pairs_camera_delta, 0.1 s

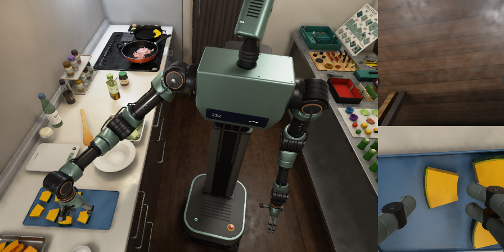R -444 354 983, -1 68 74, -100 -4 2, 52, tips 0 -35 146, 12 34 147, -12 34 147. L 475 533 1383, 6 76 65, 26 -64 72, 126, tips 0 75 145, 12 -74 147, -12 -74 147. Base. Camera 1875, 1 -68 -73

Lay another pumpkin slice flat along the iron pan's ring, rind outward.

R: position x=-1 y=+17 z=+17 rotation rx=-0.1 ry=+0.0 rz=+0.1 grip=+1 | L: position x=+0 y=+0 z=+0 | base forward=+0 left=+0 turn_left=+0.0
